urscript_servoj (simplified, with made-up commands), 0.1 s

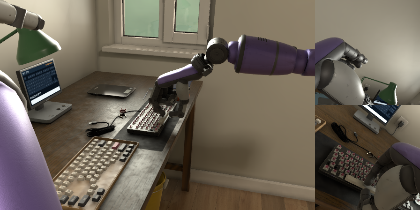R joints -20 45 16 111 39 -53 14, 592 -698 35, 10 0 -100, 99 -12 9, 0, tips 29 63 195, 32 103 200, 8 76 129, -17 70 116, -37 68 105. L joints 25 24 -16 120 57 -46 63, 752 84 503, 12 -97 -19, -98 -9 -16, 168, tips 26 18 216, 37 -182 218, 7 -183 219, -22 -184 213, -49 -181 180. Torso joints 554. Camera 324 543 547, 23 -91 -34, -97 -25 3
right: servoj([-0.3474, 0.7899, 0.2785, 1.9430, 0.6776, -0.9198, 0.2498])
right: rq_move(254)
right: set_thumb([0.029, 0.063, 0.195])
right: set_index([0.032, 0.103, 0.200])
right: set_middle([0.008, 0.076, 0.129])
right: set_ring([-0.017, 0.070, 0.116])
right: set_little([-0.037, 0.068, 0.105])
left: servoj([0.4289, 0.4270, -0.2741, 2.0969, 0.9869, -0.7985, 1.0909])
left: rq_move(0)
left: set_thumb([0.026, 0.018, 0.216])
left: set_index([0.037, -0.182, 0.218])
left: set_middle([0.007, -0.183, 0.219])
left: set_ring([-0.022, -0.184, 0.213])
left: set_little([-0.049, -0.181, 0.180])
set_torso([0.554])

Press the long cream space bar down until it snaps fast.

right: servoj([-0.3995, 0.7793, 0.3456, 2.0042, 0.6792, -0.8949, 0.2520])
right: rq_move(220)
right: set_thumb([0.029, 0.046, 0.196])
right: set_index([0.028, 0.125, 0.200])
right: set_middle([0.006, 0.076, 0.130])
right: set_ring([-0.017, 0.070, 0.115])
right: set_little([-0.037, 0.068, 0.104])
left: servoj([0.4281, 0.4277, -0.2729, 2.0995, 0.9863, -0.7992, 1.0921])
